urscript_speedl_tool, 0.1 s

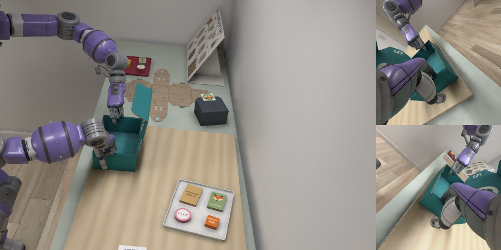R -186 964 1091, 16 99 -3, 2 3 100, 26, tips 15 19 124, 15 77 126, 6 43 74, -10 40 66. L -186 963 1354, 16 99 3, 2 -3 100, 26, tips 15 -19 124, 15 -76 126, 6 -44 77, -10 -41 66. Base. Camera 1038, 6 58 81, 99 -10 0

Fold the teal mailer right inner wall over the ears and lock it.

speedl(in_tool([0.000, 0.000, 0.000, 0.00, 0.00, 0.00]), a=5) # right
rq_move(227) # right
set_thumb([0.000, 0.000, 0.000]) # right
set_index([0.003, -0.012, -0.004]) # right
set_middle([0.000, 0.000, 0.000]) # right
set_ring([0.000, 0.000, 0.000]) # right
speedl(in_tool([0.000, 0.000, 0.000, 0.00, 0.00, 0.00]), a=5) # left
rq_move(195) # left
set_thumb([0.000, 0.000, 0.000]) # left
set_index([0.000, 0.000, 0.000]) # left
set_middle([0.000, 0.000, 0.000]) # left
set_ring([0.000, 0.000, 0.000]) # left
set_base([0.008, -0.017, 0.02])
